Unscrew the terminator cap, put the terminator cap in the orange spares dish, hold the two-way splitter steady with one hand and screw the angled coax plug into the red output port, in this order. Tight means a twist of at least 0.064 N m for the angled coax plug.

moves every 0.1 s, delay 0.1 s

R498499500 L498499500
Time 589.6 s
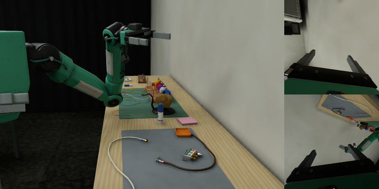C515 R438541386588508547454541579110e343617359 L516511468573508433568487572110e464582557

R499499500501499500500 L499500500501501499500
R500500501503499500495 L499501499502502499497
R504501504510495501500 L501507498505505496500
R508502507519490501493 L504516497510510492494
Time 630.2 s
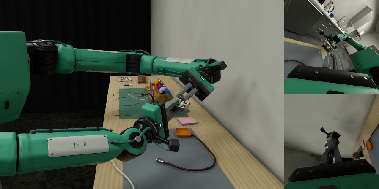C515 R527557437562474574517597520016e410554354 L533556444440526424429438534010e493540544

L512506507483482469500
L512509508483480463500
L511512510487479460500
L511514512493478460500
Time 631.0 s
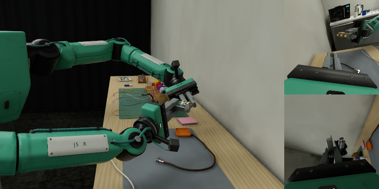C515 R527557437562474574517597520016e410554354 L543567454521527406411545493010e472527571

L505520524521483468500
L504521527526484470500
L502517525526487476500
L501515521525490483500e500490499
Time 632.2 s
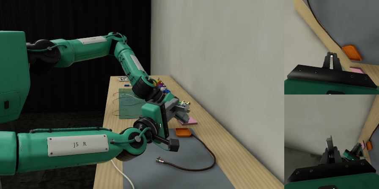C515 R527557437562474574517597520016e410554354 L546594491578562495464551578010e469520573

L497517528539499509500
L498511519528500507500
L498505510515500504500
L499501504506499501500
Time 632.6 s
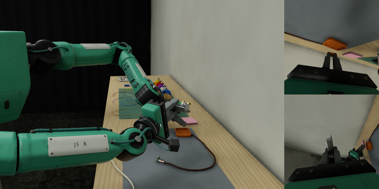C515 R527557437562474574517597520016e410554354 L546600502571565527462503592010e474531568

hold
L499499500500500500500
hold
hold
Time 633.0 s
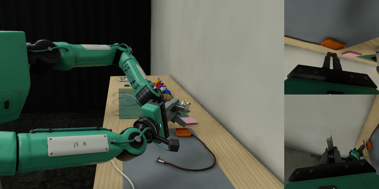C515 R527557437562474574517597520016e410554354 L545601502571564530461500592010e475533567

L499499499
L499501499
L500506500
L500511501
L500513500
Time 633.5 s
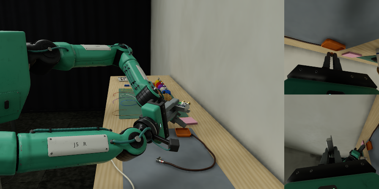C515 R527557437562474574517597520016e410554354 L546602502571564530461500592010e475534567

L500512499
L499508499
L499503500500500500512
hold
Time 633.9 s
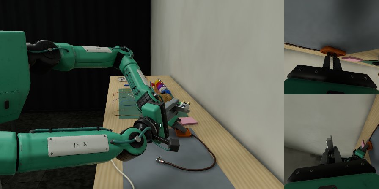C515 R527557437562474574517597520016e410554354 L546608502571564530461500592010e476536566

hold
hold
hold
hold
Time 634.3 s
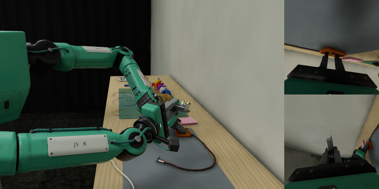C515 R527557437562474574517597520016e410554354 L546608502570564530461500592022e476537566

R498499499
R496499498 L498496500
R493501493 L498490499500501500500
R490502488 L497484495500502500503
R486504483 L495481484500506501500
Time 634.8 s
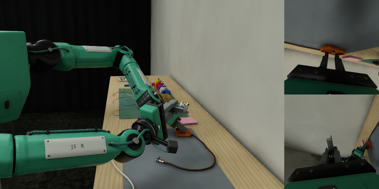C515 R525558435563474574517597520016e409554353 L546606502571565529462500593023e476536566

R483505481500499499500 L492481472500512502504
R482506478 L487485459500517502500
R483506479 L484489450500521502505
R486505482 L481493445500523502500
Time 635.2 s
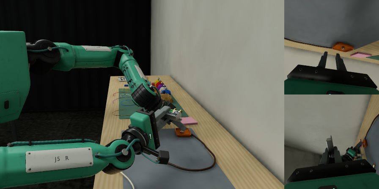C515 R519561427562474574517597520016e404556345 L542599488573567515481499598033e476535566

R489504487 L479496445500523501504
R492502493 L477501447500523500500
R496500497 L475504448499523499500e509517485
R498498499 L473507449499522498500
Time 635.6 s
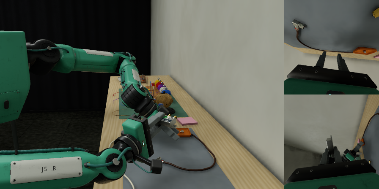C515 R515563422562474574517596520016e399557339 L533599464573568489516499599038e479543561

L473510452498521498500
L476510460498518498500
L480508469499514498503
L487504481499509498500
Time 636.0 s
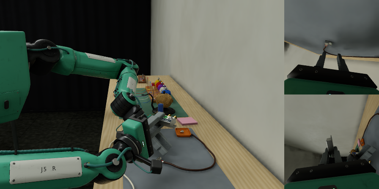C515 R515563422562474574517596520016e399557339 L521603443568565465546499589040e483553554

L494501492499504499500
L497500498
hold
hold
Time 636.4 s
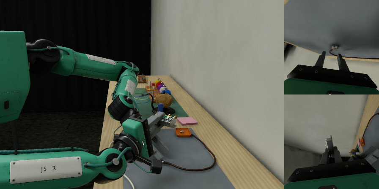C515 R515563422562474574517596520016e399557339 L520604441567564462549500587041e483554553

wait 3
L499500500500501500495
L499501500500501500482
L499505501500501500500
L498508501500501500497
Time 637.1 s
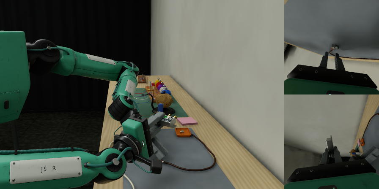C515 R515563422562474574517596520016e399557339 L520605441566564462550500587023e483554554

L498509500500501499500
L499507500
L499504500
L499501500500500500480
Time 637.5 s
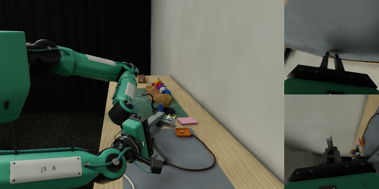C515 R515563422562474574517596520016e399557339 L520609441566564461551500586020e482555554

hold
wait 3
L499498500
L499496500
L499489500
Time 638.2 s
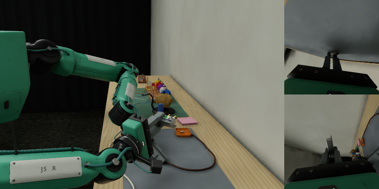C515 R515563422562474574517596520016e399557339 L520609441566564461551500586008e482555554

L500482500498500500500
L503471500493499500500
L508461500487498500500
L514451501479497501500
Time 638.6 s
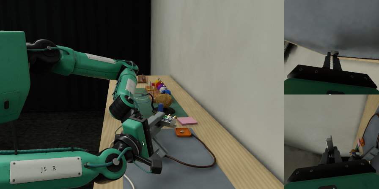C515 R515563422562474574517596520016e399557339 L521600441566561457550506586008e482549557

L518444502472496502500
L519441504468494504500
L518441505466493506500
R499499500 L516444505465493507500
